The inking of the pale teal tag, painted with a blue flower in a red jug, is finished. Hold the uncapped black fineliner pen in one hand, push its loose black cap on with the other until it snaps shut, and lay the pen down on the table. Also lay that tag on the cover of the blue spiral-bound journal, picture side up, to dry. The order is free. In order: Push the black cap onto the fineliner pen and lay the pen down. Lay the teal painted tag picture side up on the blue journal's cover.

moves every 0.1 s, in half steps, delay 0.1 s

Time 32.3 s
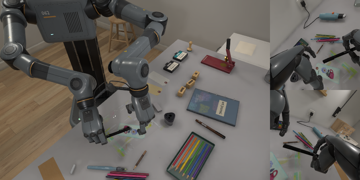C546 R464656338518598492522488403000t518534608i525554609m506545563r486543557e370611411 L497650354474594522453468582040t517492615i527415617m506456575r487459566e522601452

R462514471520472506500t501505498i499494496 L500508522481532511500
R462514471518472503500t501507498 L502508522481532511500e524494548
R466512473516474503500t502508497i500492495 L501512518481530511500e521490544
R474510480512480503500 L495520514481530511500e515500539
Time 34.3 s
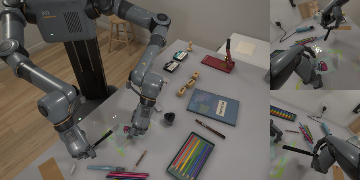C546 R453660331514598513547505412000t518534608i525554609m506545563r486543557e371606411 L492673359465593508506494600038t517491615i527416617m506456575r487459566e526611466

L500510500
L500510500
L500510502
L500510502i500499500
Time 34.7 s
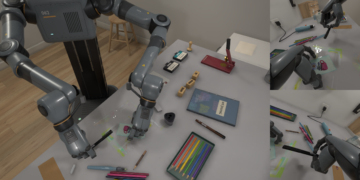C546 R453660331514598513547505412000t518534608i525554609m506545563r486543557e371606411 L492675359465593507506494600038t517491615i527417617m506456575r487459566e526612466

hold
hold
L500512502i500499501
L500514502
hold
Lt499501501
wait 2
L500518502t500495494i500504494
L500522502
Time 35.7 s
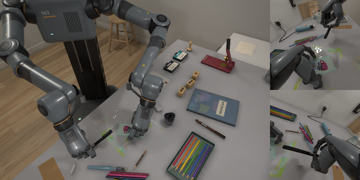C546 R453660331514598513547505412000t518534608i525554609m506545563r486543557e371606411 L492675359465593507506494600038t517491614i527417616m506456575r487459566e526612466

L500522502t500494493i500505493
L500518502t499495497i499505497
L500518502t499498501i500503501
L502518502t499496501i499507501m500500497r500500498
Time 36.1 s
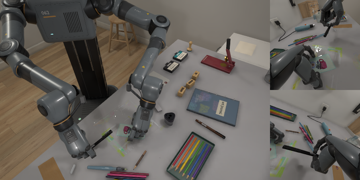C546 R453660331514598513547505412000t518534608i525554609m506545563r486543557e371606411 L492676359465593507506495600033t518487609i527418610m506456575r487459566e526613466

Lr500500497
Lt499495501m500500497
Lm500500497r500500497
Lm500500497r500500497
